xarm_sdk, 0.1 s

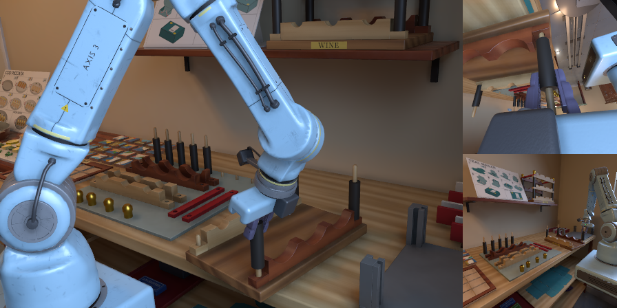R 324 -239 131, 6 37 -93, -99 16 0, 22. Camera -258 -655 492, 74 60 -30, 61 -79 -6
arm.set_servo_cartesian([324.1, -239.2, 131.0, -179.9, 22.3, -99.0])
arm.set_gripper_position(258)

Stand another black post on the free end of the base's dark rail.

arm.set_servo_cartesian([324.1, -239.2, 120.0, -179.9, 22.3, -99.1])
arm.set_gripper_position(0)
